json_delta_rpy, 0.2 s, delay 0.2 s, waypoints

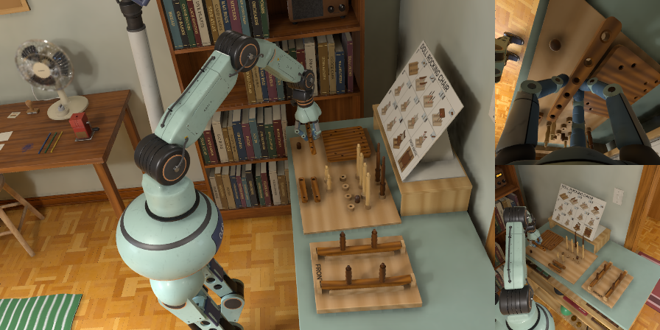R 432 423 81, 11 1 -99, 99 4 11, 11, tips 0 -23 147, 7 5 145, -5 5 146. Base. Camera 379 -1042 1165, -11 77 -63, 99 2 -15

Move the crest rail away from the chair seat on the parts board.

{"arm": {"position": {"x": 4.2, "y": 0.7, "z": -23.9}, "rotation": {"roll": -0.1, "pitch": 9.4, "yaw": -0.2}, "grip": 0.00, "thumb": {"thumb_x": 0.0, "thumb_y": 13.6, "thumb_z": -5.2}, "index": {"index_x": -7.9, "index_y": -8.8, "index_z": -6.0}, "middle": {"middle_x": 7.2, "middle_y": -10.7, "middle_z": -6.1}}, "base": {"forward": -0.2, "left": 0.3, "turn_left": 0.0}}
